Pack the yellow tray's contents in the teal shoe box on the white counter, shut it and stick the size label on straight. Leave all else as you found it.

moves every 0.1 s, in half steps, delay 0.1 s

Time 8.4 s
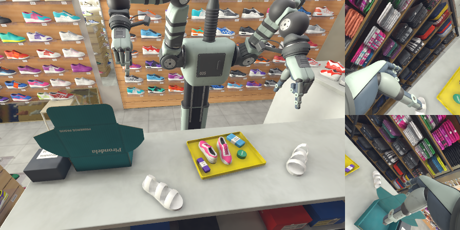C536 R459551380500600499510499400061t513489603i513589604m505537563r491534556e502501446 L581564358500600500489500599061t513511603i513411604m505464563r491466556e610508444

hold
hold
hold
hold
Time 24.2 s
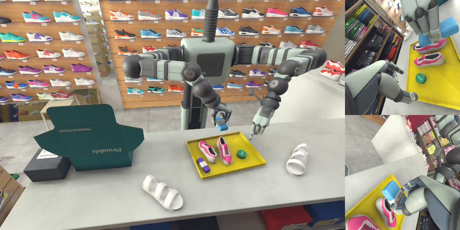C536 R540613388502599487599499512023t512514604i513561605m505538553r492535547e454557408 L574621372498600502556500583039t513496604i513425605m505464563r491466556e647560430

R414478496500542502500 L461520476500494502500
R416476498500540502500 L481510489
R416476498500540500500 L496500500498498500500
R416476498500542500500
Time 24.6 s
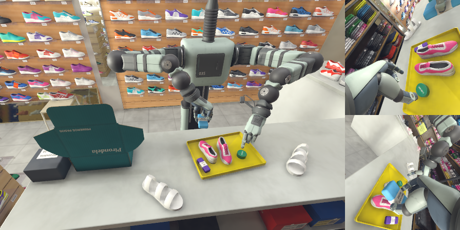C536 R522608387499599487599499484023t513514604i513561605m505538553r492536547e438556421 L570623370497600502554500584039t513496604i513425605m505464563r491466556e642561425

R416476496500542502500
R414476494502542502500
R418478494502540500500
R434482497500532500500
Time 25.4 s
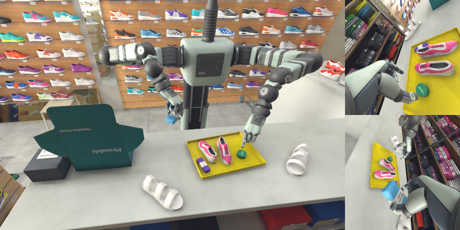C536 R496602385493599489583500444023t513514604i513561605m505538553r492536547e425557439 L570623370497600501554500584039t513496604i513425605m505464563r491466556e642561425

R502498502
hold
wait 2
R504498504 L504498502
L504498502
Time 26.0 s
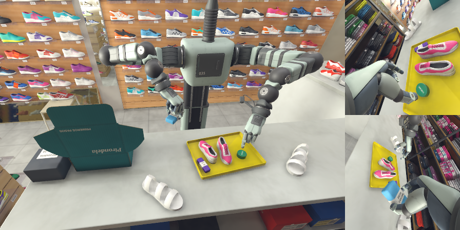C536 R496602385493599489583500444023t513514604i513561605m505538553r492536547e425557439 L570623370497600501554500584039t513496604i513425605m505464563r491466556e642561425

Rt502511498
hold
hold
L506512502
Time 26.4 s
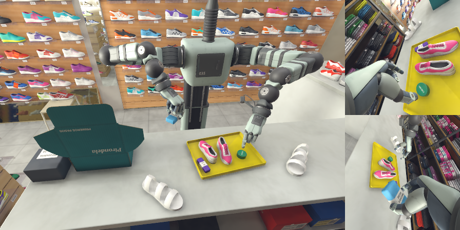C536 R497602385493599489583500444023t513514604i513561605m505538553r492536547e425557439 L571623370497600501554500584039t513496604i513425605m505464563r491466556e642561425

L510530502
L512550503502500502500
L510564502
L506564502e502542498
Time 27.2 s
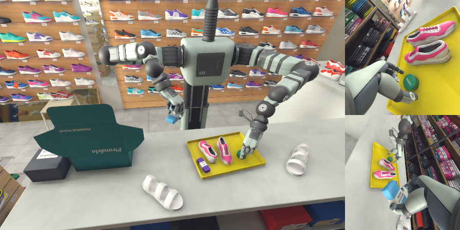C536 R497602385493599489583500444023t514514604i513561605m505538553r492536547e425558439 L573642370497600502554500584039t513496604i513425605m505464563r491466556e643573426

R502498502
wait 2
Lt500499500i500503500
Lt500496500i500506500
hold
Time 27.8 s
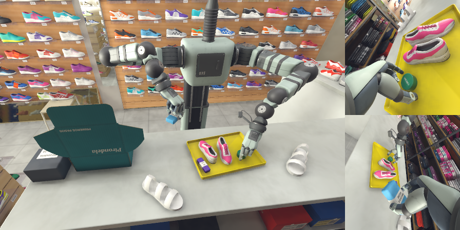C536 R497602385493599489583500444023t514514604i513561605m505538553r492536547e425558439 L573642370497600502554500584037t513495604i513428605m505464563r491466556e643573426

Lt500496500i500506500
Lt500496500i500505500
Li500505500
Lt500496500i500505500
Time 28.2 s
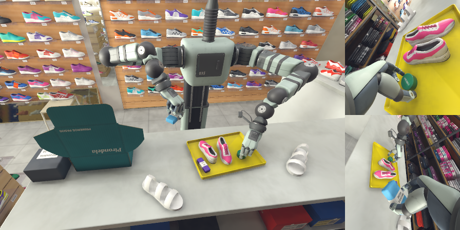C536 R497602385493599489583500444023t514514604i513561605m505538553r492536547e425558439 L573642370497600502554500584028t513490604i513435605m505464563r491466556e643573426

Lt500496500i500505500
Lt500496500i500504500
Lt500496500i500504500
Lt500498500i500501500
Lt500494499i500506499m500500498r500500499
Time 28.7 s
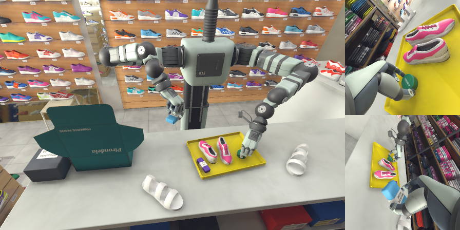C536 R497602385493599489583500444023t514514604i513561605m505538553r492536547e425558439 L573642370497600502554500584023t513487605i513439605m505464562r491466555e643573426

Lt501490499i501510498m500500497r500500497
hold
L502496502t500489499i501511498m500500497r500500498
L502482502t500489498i501511498r500500498
Rt500511498 L500464502t500488498m500500497r500500498
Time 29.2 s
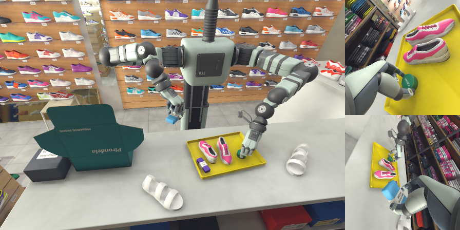C536 R497602385493599489583500444023t514514604i513561605m505538553r492536547e425558439 L573641370497600502554500584021t513486605i513440605m505463559r491466552e643572426

L502442502t501488498i501512498r500500498
L504426502i501512497m500500497r500500498
L510424508500502500500r500499498
L519432515500504500500m500500498r500499498
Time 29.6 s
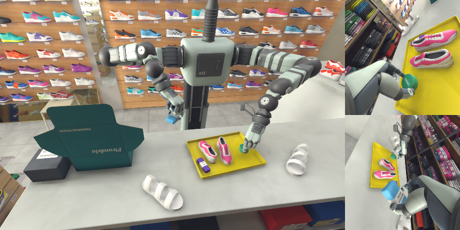C536 R497602385493599489583500444023t513514604i513561605m505538553r492536547e425558439 L573629370497600502554500584021t513485605i512440605m505463556r491466550e645564427

L535440528500506500500
R502498502 L550448539500508500500m500499498r500499498
L564456547500510500500e551490559
L571460554500512500500e555498569
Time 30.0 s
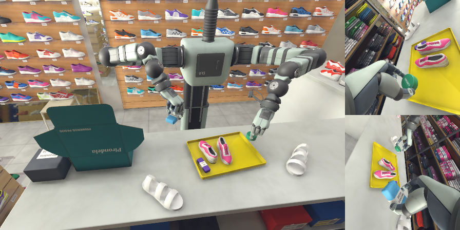C536 R497602385493599489583500444023t513514604i513561605m505538553r492536547e425558439 L582616376497600502558500581021t513485605i512440605m505463554r491465548e654559437

L573462556500512498500e550498573
L573462556500512498500
L571462556500512500500
L569464554502510500500
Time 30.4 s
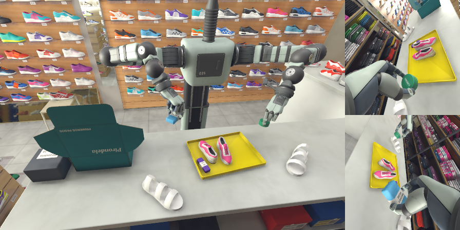C536 R497602385493599489583500444023t513514604i513561605m505538553r492536547e425558439 L598608388497600502565500576022t513485605i512440605m505462553r491464547e664558455

L556470543502508500500
L538478532500506500500
L519488517
hold
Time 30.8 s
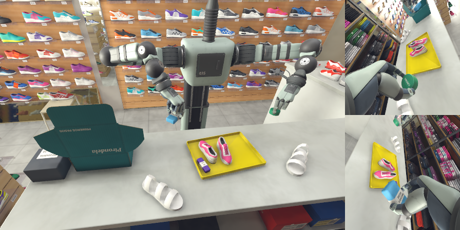C536 R497602385493599489583500444023t513514604i513561605m505538553r492536547e425558438 L609602397497600502569501572022t513485605i512440605m505462553r491464547e667559465

hold
hold
hold
hold
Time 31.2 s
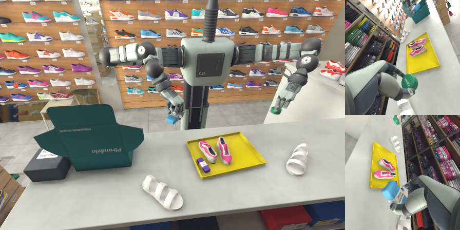C536 R497602385493599489583500444023t513514604i513561605m505538553r492536547e425558438 L609602397497600502569500572022t513485605i512440605m505462553r491464547e667559465

B500498500
B499493500
B499486500
B498479500
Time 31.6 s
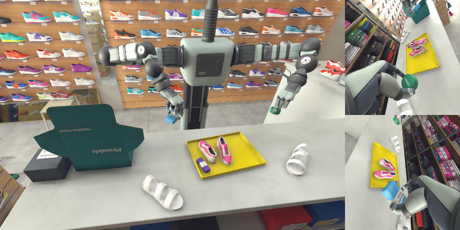C536 R495602385492599489583500444023t513514604i513561605m505538553r492536547e422558438 L607602397497600502569501572022t513485605i512440605m505462553r491464547e664559465

B497472500
B496466500
B496459500
Lt500488498r500499500 B495454500
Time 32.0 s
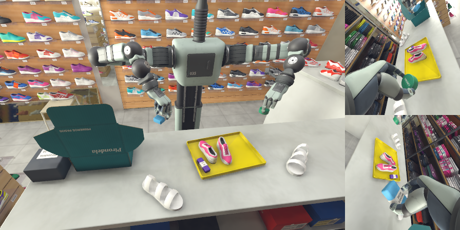C536 R477602385493599489583500444023t513514604i513561605m505538553r492536547e407558439 L589602397497600502569501572022t513485605i512440605m505462553r491464547e650559465

B495449500
B495445500
B494441500
B493438499
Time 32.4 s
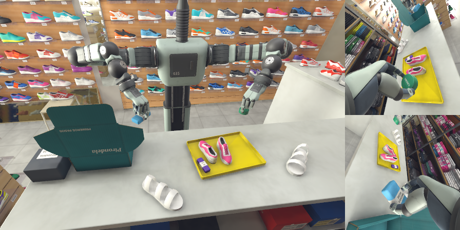C536 R455602385493599489583500444023t513514604i513561605m505538553r492536547e383558438 L567602396497600502569500572022t512485605i512440605m505462553r491464547e625559465

B493435499
L498498504 B494434500
B493433500
B493434500
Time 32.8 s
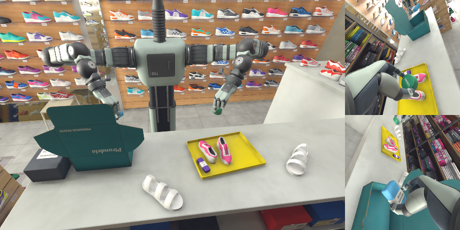C536 R421602385493599489583500444023t513514604i513561605m505538553r492536547e353558438 L534602396497600502569500572022t512485605i512440605m505462553r491464547e596559464

B494435500
L500498504500502500500 B494437500
B494440500
B494443500
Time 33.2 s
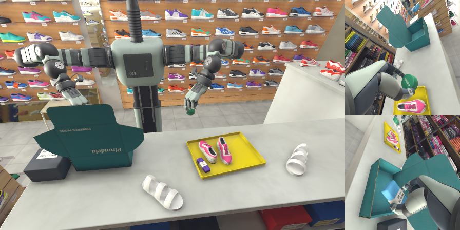C536 R393602384493599489583500444023t513514604i513561605m505538553r492536547e325558438 L505602396497600502570500571022t512485605i512440605m505462553r491464547e567559464

B495448500
B495452500
B495457500
B496463500
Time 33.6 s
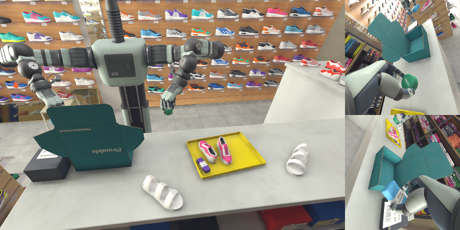C536 R374602384493599489583500444023t513514604i513561605m505538553r492536547e303558438 L486602396497600502570500571022t512485605i512440605m505462553r491464547e545559464

B497470500
B498476500
B498483500
B499490500
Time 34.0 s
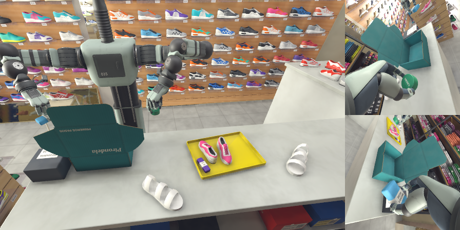C536 R363602384493599489583500444023t513514604i513561605m505538553r492536547e292558438 L475602396498600502570500571022t512485605i512440605m505462553r491464547e534559464

hold
hold
R524504497500494500500
R543510488500486500500
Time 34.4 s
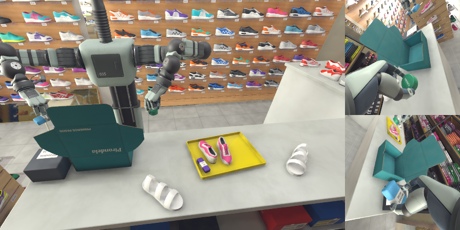C536 R365602384493599489584500446023t513514604i513561605m505538553r492536547e292558437 L475602396497600502570500571022t512485605i512440605m505462553r491464547e533559464

R563516479500478500500
R579518474500472500500
R587520474498470500500
R591522475498470500500
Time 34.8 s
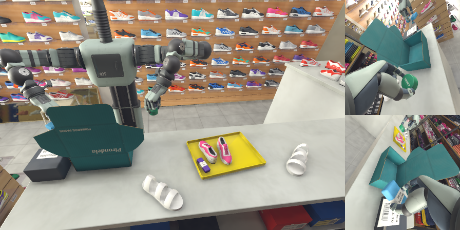C536 R381606378495599488593500463023t513514604i513561605m505538553r492536547e302556423 L475602396497600502570500571022t512485605i512440605m505462553r491464547e533559464

R591522475498470500500e570506431
R589520474500470500500
R587520472500470498500
R587522472498470498500
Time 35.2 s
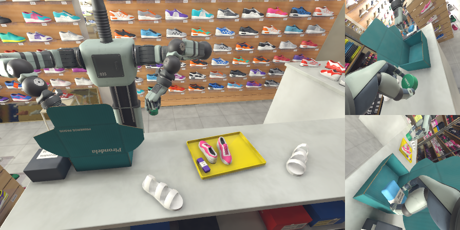C536 R402611372498599487599500486023t513514604i513561605m505538553r492536547e319556409 L475602396497600502570500571022t512485605i512440605m505462553r491464547e533559464

R587520472498470500500
R583520472498472500500
R569516479498478498500e578512472
R549510486498484500500e559514481
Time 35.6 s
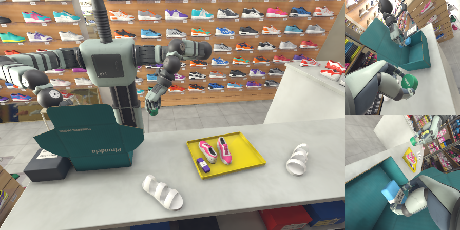C536 R421616365501599487600500507023t513514604i513561605m505538553r492536547e338557400 L475602396497600502570500571022t512485605i512440605m505462553r491464547e533559464

R520504495498492500500e532504492
R502500500
hold
hold
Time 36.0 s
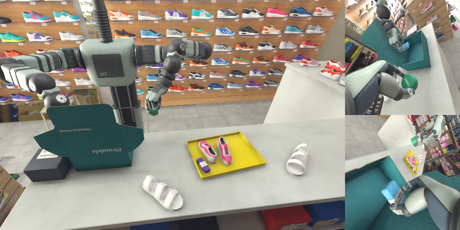C536 R424617364501599486599500510023t513514604i513561605m505538553r492536547e342558400 L475602396497600502570500571022t512485605i512440605m505462553r491464547e534559464

R498498502
hold
R496498502
R494498502
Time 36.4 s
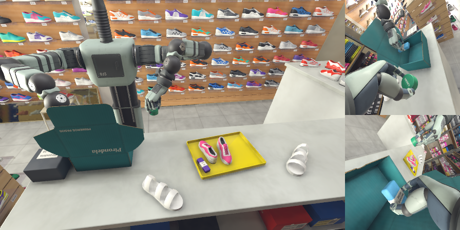C536 R424617364501599486599500510023t513514604i513561605m505538553r492536547e342557400 L475602396497600502570500571022t512485605i512440605m505462553r491464547e534559464

hold
hold
hold
hold
R496510502
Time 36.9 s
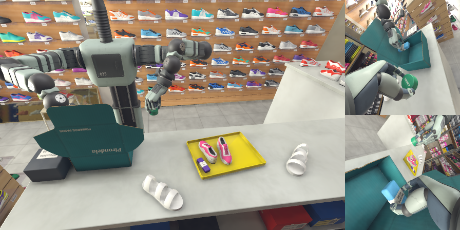C536 R423617364501599486599500510023t513514604i513561605m505538553r492536547e341557400 L475602396497600502570500571022t512485605i512440605m505462553r491464547e534559464

R492524504
R492546504502502498500
R494564502
R496572502
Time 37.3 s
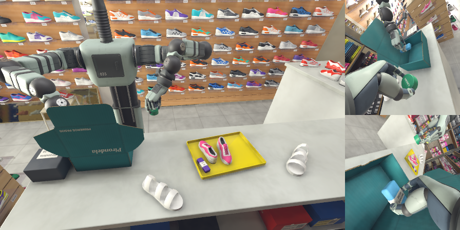C536 R422625364501599487600500510023t513514604i513561605m505538553r492536547e341563399 L475602396497600502570500571022t512485605i512440605m505462553r491464547e534559464

R498570504
R498564504e508540498
R498552504e508536496
R498534502e508526496
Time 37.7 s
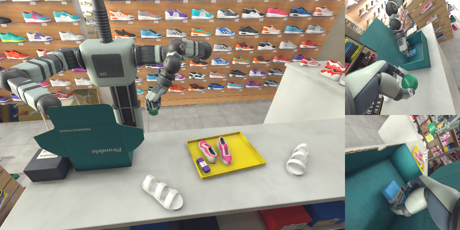C536 R422640364501599488600500510023t513514604i513561605m505538553r492536547e342571399 L475602396497600502570500571022t512485605i512440605m505462553r491464547e534559464

R498518502
R498508504498500500500
hold
hold
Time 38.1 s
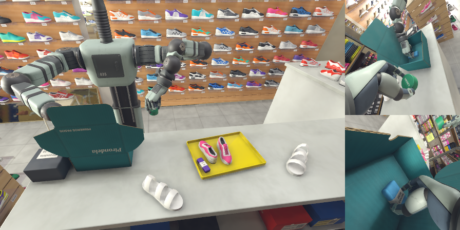C536 R422643364502599487600500510023t513514604i513561605m505538553r492536547e342572399 L475602396497600502570500571022t512485605i512440605m505462553r491464547e533559464

R496500502t501509499i501492498
R496498502t500503500i500497500
Rt500499500i500501500
R498498502
Rt500499500
R498496502i500501500
Rt500498500i500502500
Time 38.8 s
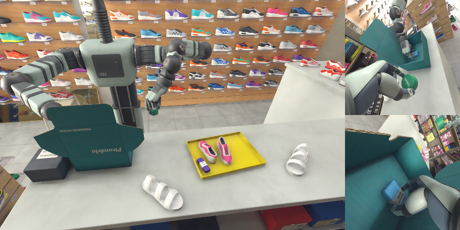C536 R422643364501599487600500510027t513511604i513563606m505538553r492536547e342572399 L475602396497600502570500571022t512485605i512440605m505462553r491464547e533559464

R498494502t500494500i500508500m500499503r500499503
R498480502i500508500m500500505r500498505
R498462502t500497500i500505500m500500505r500499506
R498442502t500501500m500500505r500499505
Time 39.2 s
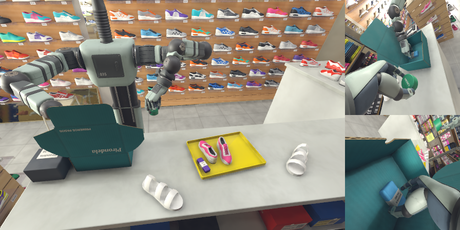C536 R422639364501599487600500510036t513506604i513571606m505537557r492534551e341570399 L475602396497600502570500571022t512485605i512440605m505462553r491464547e533559464

R498426504m500499504r500500504 L494500502
R498418504m500499504e498458504 L476504497500508500500
R496418502e500462504 L454510492500516500500
R484428505502504500500e488464507 L429516482500524500500
